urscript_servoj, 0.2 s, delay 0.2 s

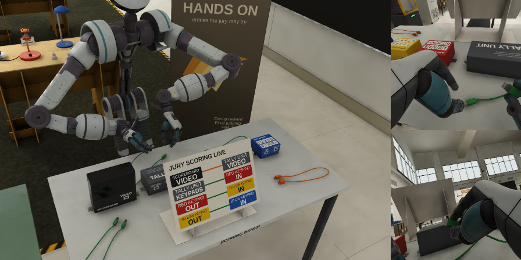R joints 25 57 -76 126 -71 -83 151, 485 -192 96, 89 30 -33, 45 -62 64, 8, tips 21 42 153, 30 72 155, 5 70 155. L joints 84 31 -111 130 16 -84 141, 493 -63 78, 15 -41 -90, -94 -34 0, 12, tips 21 -35 153, 23 -81 155, 9 -53 92. Torso joints 557. Base. Camera 1719 -980 1268, -60 55 -58, 64 77 6
servoj([0.4300, 0.9969, -1.3190, 2.2017, -1.2396, -1.4523, 2.6365]) # right
rq_move(238) # right
set_thumb([0.021, 0.042, 0.153]) # right
set_index([0.030, 0.072, 0.155]) # right
set_middle([0.005, 0.070, 0.155]) # right
servoj([1.4607, 0.5386, -1.9348, 2.2642, 0.2757, -1.4714, 2.4576]) # left
rq_move(230) # left
set_thumb([0.021, -0.035, 0.153]) # left
set_index([0.023, -0.081, 0.155]) # left
set_middle([0.009, -0.053, 0.092]) # left
set_torso([0.557])
set_base([0.000, 0.000, 0.0000])

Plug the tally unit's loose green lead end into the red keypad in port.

rq_move(255) # right
set_thumb([0.024, 0.067, 0.145]) # right
set_index([0.029, 0.054, 0.149]) # right
set_middle([0.006, 0.062, 0.151]) # right
servoj([1.3953, 0.5519, -1.9878, 2.2435, 0.0952, -1.4707, 2.5382]) # left
rq_move(231) # left
set_middle([0.009, -0.054, 0.093]) # left
set_base([0.000, 0.000, -0.0002])
